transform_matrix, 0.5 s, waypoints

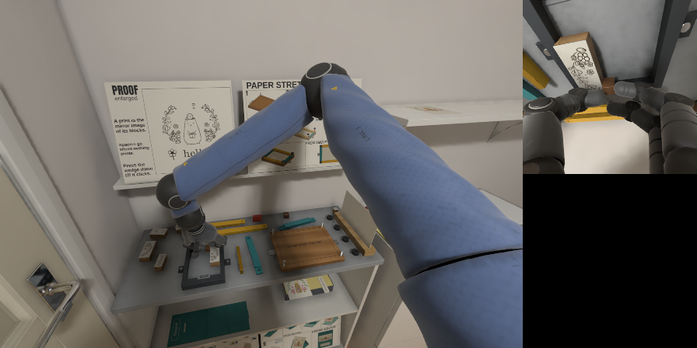R 749 15 37, 43 -11 -90, 30 95 3, 6, tips 0 -17 159, 15 15 161, -15 6 158. Base. Head -16 28. Camera 145 -27 643, 85 -24 -47, -27 -96 0
matrix: -0.850 0.304 0.429 0.749 0.285 0.952 -0.111 0.015 -0.443 0.028 -0.896 0.037; gripper: 0.006; thumb: 0.000 -0.017 0.159; index: 0.015 0.015 0.161; middle: -0.015 0.006 0.158
base: 0.000 0.000 0.000
head: -0.271 0.485

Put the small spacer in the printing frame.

matrix: -0.855 0.303 0.421 0.748 0.283 0.953 -0.111 0.015 -0.435 0.024 -0.900 0.037; gripper: 0.019; thumb: 0.000 -0.024 0.158; index: 0.015 0.022 0.160; middle: -0.015 0.019 0.159
head: -0.268 0.486
